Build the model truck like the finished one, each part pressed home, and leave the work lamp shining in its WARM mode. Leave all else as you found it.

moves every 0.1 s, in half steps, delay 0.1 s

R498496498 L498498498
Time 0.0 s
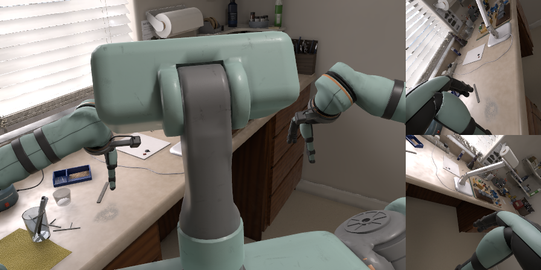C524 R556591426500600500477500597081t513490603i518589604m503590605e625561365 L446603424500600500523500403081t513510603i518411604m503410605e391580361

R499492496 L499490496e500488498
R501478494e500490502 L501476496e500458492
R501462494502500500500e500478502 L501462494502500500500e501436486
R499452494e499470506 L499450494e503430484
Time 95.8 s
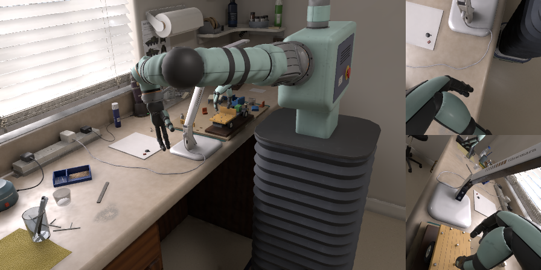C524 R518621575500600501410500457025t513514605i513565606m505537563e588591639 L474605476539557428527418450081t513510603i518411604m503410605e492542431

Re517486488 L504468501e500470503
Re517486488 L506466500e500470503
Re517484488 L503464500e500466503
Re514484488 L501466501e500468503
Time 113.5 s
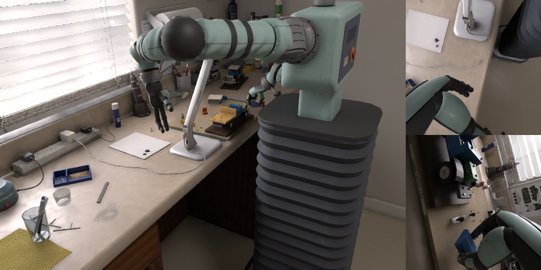C524 R558635623506592539403497524017t512519605i512561605m505536557e647590626 L475591477539557428527418450081t513510603i518411604m503410605e492528432

R442442447501518499500t500509498i501491498
R432454449496520496500t501511498i502490498m500501498
R437472450494524494500t501509498i501491498e385562409
R445486453493526496500t501506499i501495499e401540413
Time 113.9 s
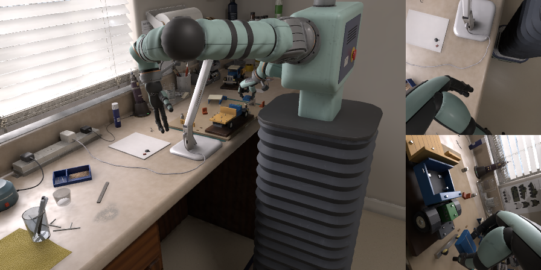C524 R546623611513592538408497539017t512519604i513560605m505537555e627608609 L475591476539557428527418450081t513510603i518411604m503410605e492528432

R465500467494520497500
R484512482497512500500m500500501
R498510493t500506499i500494499
R503502500m500500502
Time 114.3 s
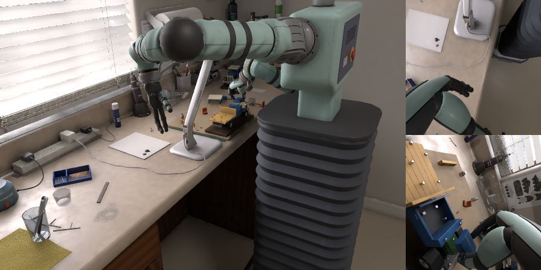C524 R537624603520593532415501552018t512519604i513561605m505537554e613614596 L474591476539557428527418450081t513510603i518411604m503410605e492527432

R503498503500500500500
R501498501
R501498499
R506498497499498501500
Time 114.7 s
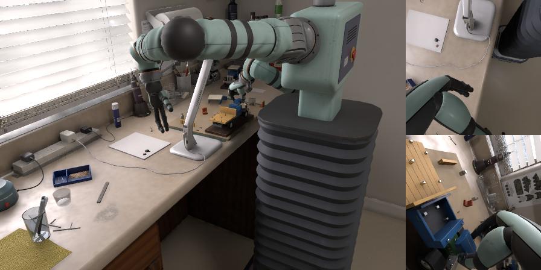C524 R537624604520593532415501553018t512519604i512561605m505537556e613614596 L474591476539557428527418450081t513510603i518411604m503410605e492528432

R507498496500496503500
R504500496
R501504499
R501504499
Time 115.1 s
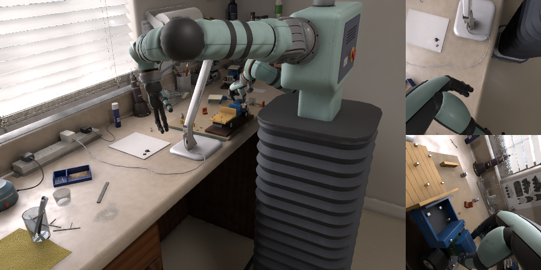C524 R537625602519593532414500551018t512519604i512561605m505537556e614613596 L474591476539557428527418450081t513510603i518411604m503410605e492527432

R501504499
R501504499
R503504500
R503506500
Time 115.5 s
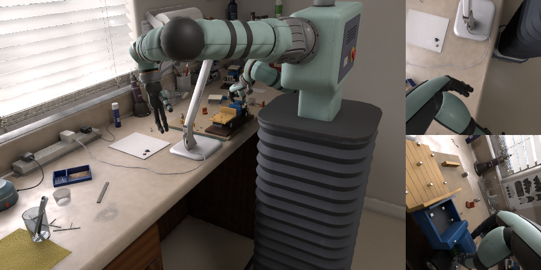C524 R537626602519593532414500551018t512519604i512561605m505537556e614613597 L474591476539557428527418450081t513510603i518411604m503410605e492528432

R503506500
hold
hold
hold
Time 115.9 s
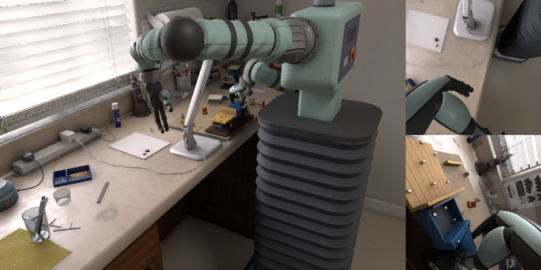C524 R537627602519593532414500551018t512519605i513561605m505537556e614613597 L474591476539557428527418450081t513510603i518411604m503410605e492528432

hold
Rt500503500i501497500
Rt501500500i501500500
Rt500499500i500501500
Rt500498500i499502500
Rt500498500i499502500
Rt500497500i500503500
Rt500496500i500501500m500500502
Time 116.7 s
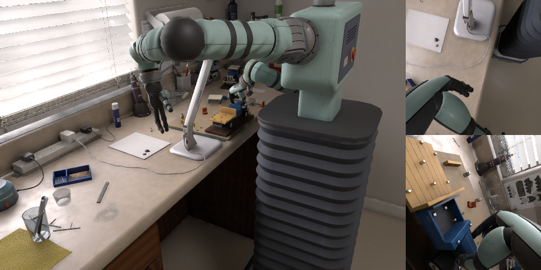C524 R537627602519593532414500551021t512517605i512563605m505537556e614613597 L474591476539557428527418450081t513510603i518411604m503410605e492528432

Rm500499504
Rt501499500m500499504
Ri501500500m500500504
R503490503499500501500
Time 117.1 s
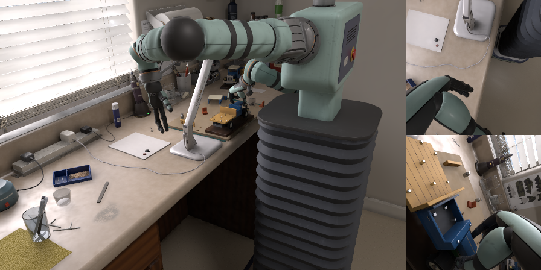C524 R537627602519593532414500551024t512514605i512564605m505536560e614613597 L474591476539557428527418450081t513510603i518411604m503410605e492527432

R504476504m500500502
R515470522490496504500t500496500i500504500
R529476550480494509500e545486549
R544488575473492513500t500497500
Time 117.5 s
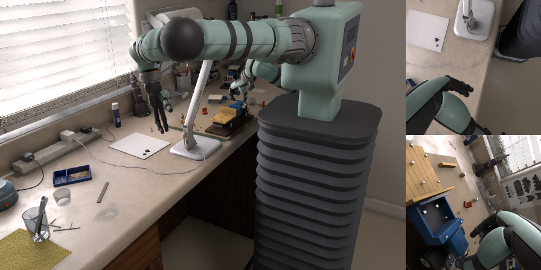C524 R538623605516595527413500550027t513513605i513566605m505536562e615613597 L474591476539557428527418450081t513510603i518411604m503410605e492527432

R554500591466490518500
R557512594464492518500
R554520594465496516500
R547524592468498516500
